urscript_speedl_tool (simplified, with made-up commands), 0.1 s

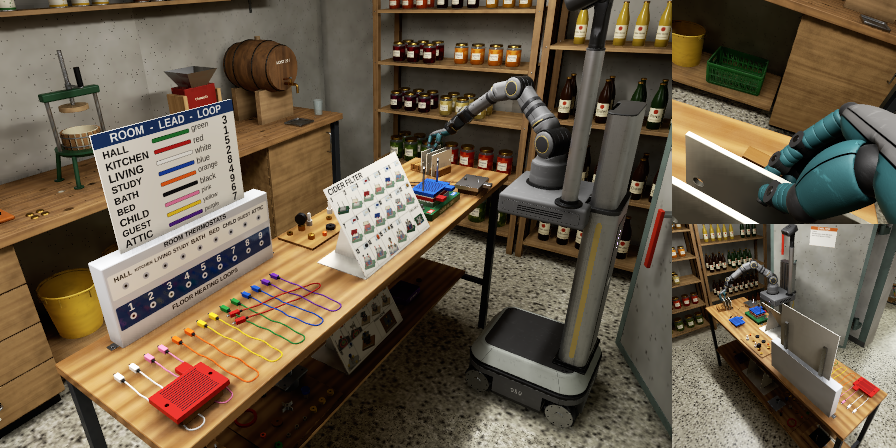R 410 720 2222, -35 88 -31, -66 0 75, 0, tips 13 34 104, 19 44 105, 4 45 105. Base. Camera 823, -2 44 90, 100 4 0

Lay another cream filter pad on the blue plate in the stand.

speedl(in_tool([0.104, 0.026, -0.106, 0.12, -0.19, -0.13]), a=5)
rq_move(254)
set_thumb([0.000, 0.000, 0.000])
set_index([0.000, 0.000, 0.000])
set_middle([0.000, 0.000, 0.000])
set_base([0.000, 0.000, 0.00])
